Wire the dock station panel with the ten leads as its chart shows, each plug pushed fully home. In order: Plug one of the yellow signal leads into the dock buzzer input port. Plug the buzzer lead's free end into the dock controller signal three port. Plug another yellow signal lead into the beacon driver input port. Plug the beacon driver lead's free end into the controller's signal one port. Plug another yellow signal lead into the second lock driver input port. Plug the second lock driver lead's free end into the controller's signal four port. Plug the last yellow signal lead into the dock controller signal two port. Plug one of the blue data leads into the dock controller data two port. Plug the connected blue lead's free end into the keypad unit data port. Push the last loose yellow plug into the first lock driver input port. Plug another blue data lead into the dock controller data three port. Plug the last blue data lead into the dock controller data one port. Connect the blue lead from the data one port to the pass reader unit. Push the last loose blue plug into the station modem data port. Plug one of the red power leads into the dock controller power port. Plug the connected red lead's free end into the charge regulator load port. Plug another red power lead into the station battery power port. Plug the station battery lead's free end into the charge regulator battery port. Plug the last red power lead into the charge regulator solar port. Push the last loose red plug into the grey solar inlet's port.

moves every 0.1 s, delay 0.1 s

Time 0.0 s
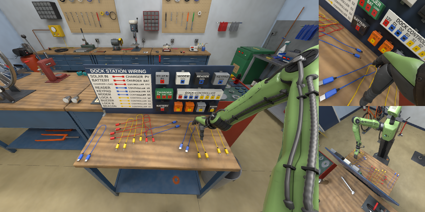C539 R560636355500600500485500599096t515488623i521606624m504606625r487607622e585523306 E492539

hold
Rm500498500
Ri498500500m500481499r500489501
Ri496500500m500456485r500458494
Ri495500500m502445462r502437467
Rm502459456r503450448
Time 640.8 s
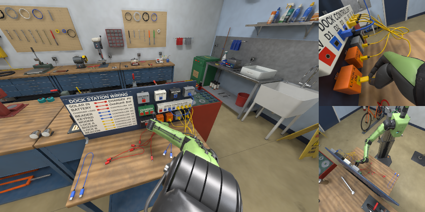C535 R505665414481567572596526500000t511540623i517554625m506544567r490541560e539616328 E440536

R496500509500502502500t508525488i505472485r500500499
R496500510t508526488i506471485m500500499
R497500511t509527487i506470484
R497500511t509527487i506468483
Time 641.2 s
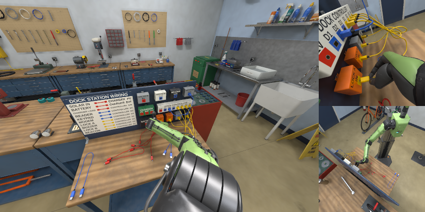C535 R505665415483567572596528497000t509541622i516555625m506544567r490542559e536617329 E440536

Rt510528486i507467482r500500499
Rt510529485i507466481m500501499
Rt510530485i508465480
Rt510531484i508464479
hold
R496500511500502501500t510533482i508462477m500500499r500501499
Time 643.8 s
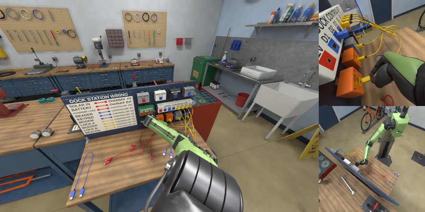C535 R504665415491569572594530483000t507546621i516558626m507545563r490543556e530617330 E440536

hold
R495500511
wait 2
R494500511
R493499511501498502500
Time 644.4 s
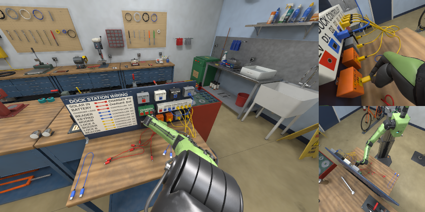C535 R504665415491569572594530483000t507547620i516558626m507545563r490543556e529617331 E440536

R493499512
R492499512t512527485i509458476
R492500513501498502500
hold
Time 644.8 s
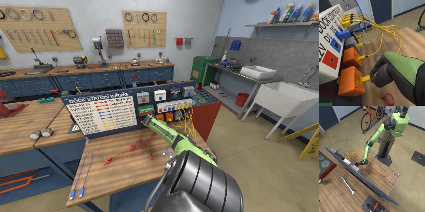C535 R503664416490569572593531483000t508548620i515560627m507545563r490543556e528617331 E440536

hold
R495501511
hold
hold
R497502505500499500500t510522488i508460479m500500501
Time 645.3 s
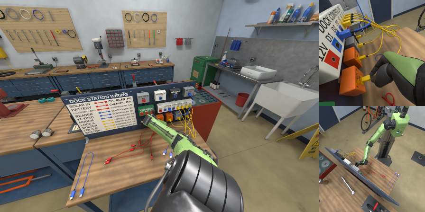C535 R503664416490569572593531482000t508548620i515560627m507545563r490543556e528616331 E440536

R499503501500500499500t508506497i504477490m500501503r500499504
R499503501t507487503i500499498m500499508r500499505
R498502501t506481504i499508499m500498509r500497507
R498500501t507481503i499510499r500498507
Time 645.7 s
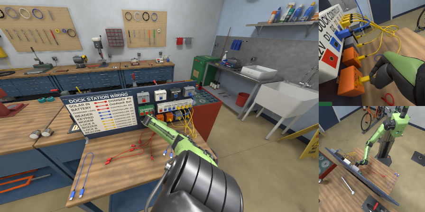C535 R504665414492569572594530482000t510542621i516559625m507544568r490542560e529616329 E440536

R499498500t507482503i499509500m500499504r500499505
R500492494500500498500t502495500i500504500m499500502
R500483488501498497500t499501500i500500501
R496470482503494495500
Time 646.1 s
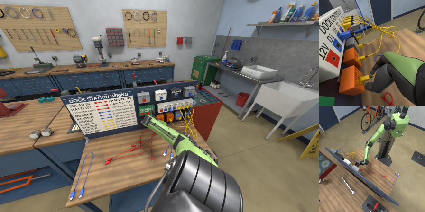C535 R503662412492569572594529483017t517524624i515568625m506543574r490540566e531616329 E440536

R491461480504490494500t499502500i500498500
R486456481505486495500
R480456483506483496500t500499500i500501500
R476457485506480496500
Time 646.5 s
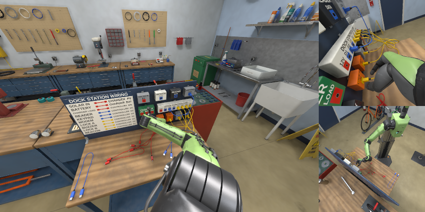C535 R498645405484565575597522501014t515526624i516567625m506543574r490540566e540614329 E440536

R474458485506479496500
R473460484506478496500
R472463483506477495500
R472465480507477495500
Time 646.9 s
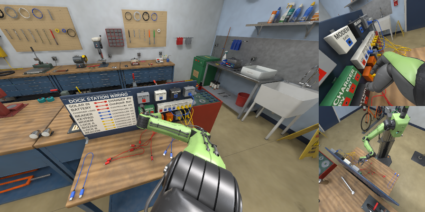C535 R486626397464559572593514534016t515525624i516568626m506543574r490540566e547607331 E440536

R472466477507477496500
R473468474507477496500
R475472473507478496500
R480480477506482498500
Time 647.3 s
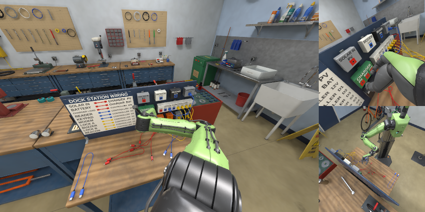C535 R474612386445555563576503565016t515525624i516568626m506543574r490540566e552599335 E440536

R486488484504487500500
R492494492502493500500
hold
hold
